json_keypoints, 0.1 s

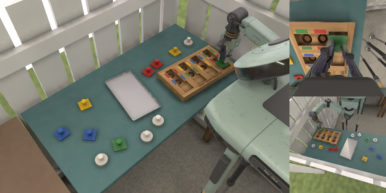R 516 -359 89, 0 0 -100, -100 2 0, 21. Base. Camera -24 569 996, 50 -38 -78, -61 -80 0
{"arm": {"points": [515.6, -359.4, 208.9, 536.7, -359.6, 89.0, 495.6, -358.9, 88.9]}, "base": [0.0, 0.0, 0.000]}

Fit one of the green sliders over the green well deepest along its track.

{"arm": {"points": [514.9, -366.6, 205.9, 533.2, -367.6, 86.0, 497.7, -367.0, 85.9]}, "base": [-0.1, 0.0, 0.000]}
